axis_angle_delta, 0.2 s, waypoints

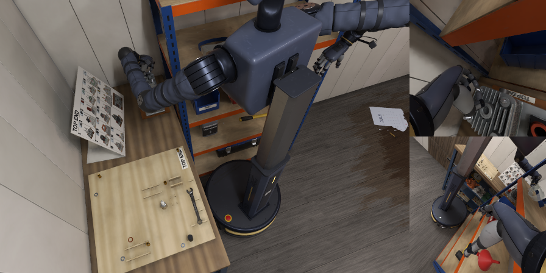R 17 -466 242, 0 0 -100, 13 99 0, 96, tips 15 -12 123, 21 106 124, 4 106 125, -13 107 122, -28 104 102. L 628 205 168, 1 -1 -100, -50 86 -1, 6, tips 18 -32 107, 19 -60 108, 6 -45 63, -10 -43 56, -22 -42 51. Base. Camera -428 561 1135, 46 -30 -83, -59 -81 -4

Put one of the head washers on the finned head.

right position: 0.0 0.0 0.0; thumb: 0.0 0.0 0.0; index: 0.0 0.0 0.0; middle: 0.0 0.0 0.0; ring: 0.0 0.0 0.0
left position: 0.1 -0.1 0.0; gripper: 0.3; thumb: 0.1 -0.1 -0.1; index: 0.0 0.2 -0.1; middle: 0.0 0.1 0.1; ring: 0.0 0.0 0.0; little: 0.0 0.0 0.0
base: 0.0 0.0 0.0
